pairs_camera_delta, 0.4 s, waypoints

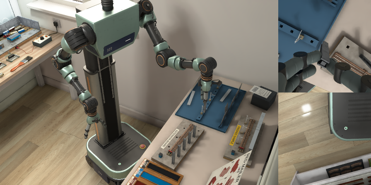R -283 246 2022, 3 77 64, 72 -46 51, 126, tips 0 -75 146, 12 74 147, -12 74 147. L 365 41 1751, 6 77 63, -10 64 -77, 8, tips 0 9 145, 12 -12 145, -12 -19 147. Base. Camera 2139, -4 -77 -64

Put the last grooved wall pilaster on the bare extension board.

R: position x=+0 y=+0 z=+0 | L: position x=-34 y=+70 z=-35 rotation rx=+1.0 ry=+0.1 rz=+1.6 grip=-8 thumb thumb_x=+0 thumb_y=-5 thumb_z=-2 index index_x=+0 index_y=+7 index_z=-3 middle middle_x=+0 middle_y=+0 middle_z=+0 | base forward=+0 left=+0 turn_left=+0.0
